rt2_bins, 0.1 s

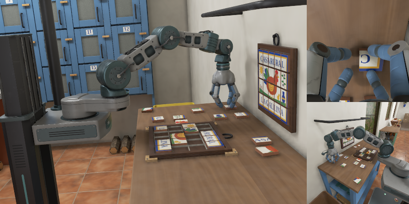R 694 158 847, 0 0 -100, 68 -73 0, 50, tips 0 -30 155, 39 0 158, 0 39 158, -27 0 154. Base. Camera 354 -1337 1224, 1 97 -22, 100 -3 -8

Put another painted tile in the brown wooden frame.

0 125 128 128 128 128 128 198 128 128 128 128 128 128 128 128 128 128 128 128 128 128 128
